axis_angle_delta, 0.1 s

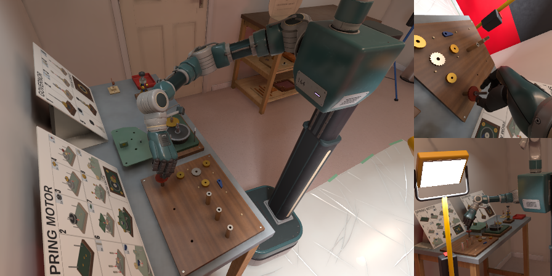R 593 14 76, 31 10 -95, -32 95 0, 10, tips 15 29 124, 16 65 125, 6 43 74, -10 40 66, -22 39 60. Base. Camera 658 471 671, -30 -65 -70, -93 36 7

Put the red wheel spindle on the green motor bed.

position: 0.0 0.0 -0.1; gripper: 0.6; thumb: 0.0 0.2 0.0; index: 0.0 -0.2 0.0; middle: 0.0 0.0 0.0; ring: 0.0 0.0 -0.1; little: 0.0 0.0 0.0
